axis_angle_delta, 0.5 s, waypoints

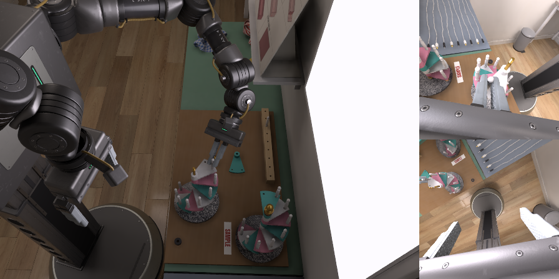R 369 -118 575, 0 0 -100, 0 -100 0, 110. L 497 195 238, -16 -77 -62, -98 21 0, 8. Base. Camera 651 -323 1140, -17 54 -82, 96 29 -1

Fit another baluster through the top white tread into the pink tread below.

right position: 0.0 0.0 0.0
left position: -0.1 0.2 -0.4; rotation: -0.05 -0.92 0.39 0.1; gripper: 0.0
base: 0.0 0.0 0.0
